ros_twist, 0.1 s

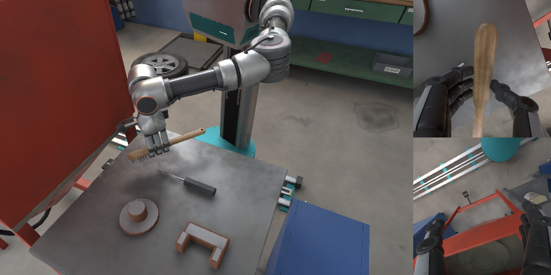R 418 -237 1167, 0 0 -100, 0 100 0, 126, tips 0 -75 145, 23 74 147, 0 74 147, -23 74 147. L 652 265 928, 1 0 -100, -30 -96 0, 24, tips 0 21 144, 23 -21 146, 0 -21 146, -23 -21 147. Base. Camera 949 792 1526, -51 -51 -69, -71 71 0

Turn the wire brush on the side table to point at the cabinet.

right_twist: {linear: {x: 0.000, y: 0.000, z: 0.000}, angular: {x: 0.00, y: 0.00, z: 0.00}}
right_gripper: {position: 0.126}
right_thumb: {thumb_x: 0.000, thumb_y: 0.000, thumb_z: 0.000}
right_index: {index_x: 0.000, index_y: 0.000, index_z: 0.000}
right_middle: {middle_x: 0.000, middle_y: 0.000, middle_z: 0.000}
right_ring: {ring_x: 0.000, ring_y: 0.000, ring_z: 0.000}
left_twist: {linear: {x: -0.134, y: 0.075, z: -0.003}, angular: {x: -0.01, y: 0.01, z: -1.13}}
left_gripper: {position: 0.010}
left_thumb: {thumb_x: 0.000, thumb_y: 0.000, thumb_z: 0.000}
left_index: {index_x: 0.000, index_y: 0.000, index_z: 0.000}
left_middle: {middle_x: 0.000, middle_y: 0.000, middle_z: 0.000}
left_ring: {ring_x: 0.000, ring_y: 0.000, ring_z: 0.000}
cmd_vel: {linear: {x: 0.000, y: 0.000}, angular: {z: 0.00}}
